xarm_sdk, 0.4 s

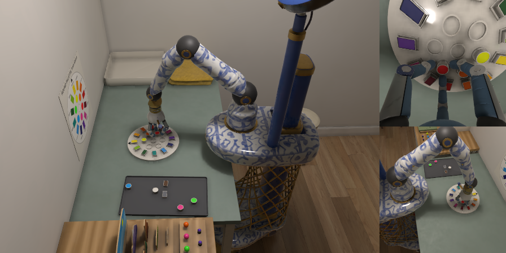R 472 -85 35, 0 0 -100, 97 -25 0, 34, tips 0 -25 147, 21 12 147, -22 12 147. Base. Camera 347 1234 1262, -3 -74 -67, -100 4 0
arm.set_servo_cartesian([471.7, -84.6, 34.7, 179.8, -0.3, 75.7])
arm.set_gripper_position(201)
arm.move_thumb(0.0, -25.2, 146.9)
arm.move_index(20.9, 12.0, 146.6)
arm.move_middle(-21.7, 12.4, 146.9)
base.move(0.0, 0.0, 0.0)

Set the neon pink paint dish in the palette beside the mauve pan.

arm.set_servo_cartesian([464.1, -55.5, 57.9, 179.7, -0.3, 82.4])
arm.set_gripper_position(202)
arm.move_thumb(0.0, -25.6, 146.8)
arm.move_index(21.3, 12.1, 146.6)
arm.move_middle(-22.1, 12.5, 146.9)
base.move(0.0, -0.1, 0.0)
